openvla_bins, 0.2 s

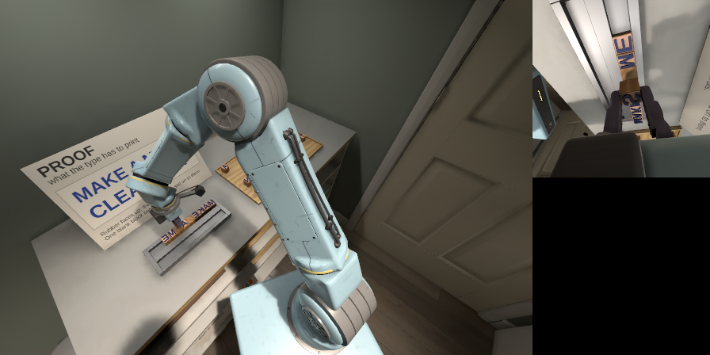R -264 133 629, 0 66 75, -74 -50 45, 25. Head -18 49. Camera 645, 0 -66 -75

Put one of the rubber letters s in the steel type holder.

104 149 113 128 128 128 0 128 128
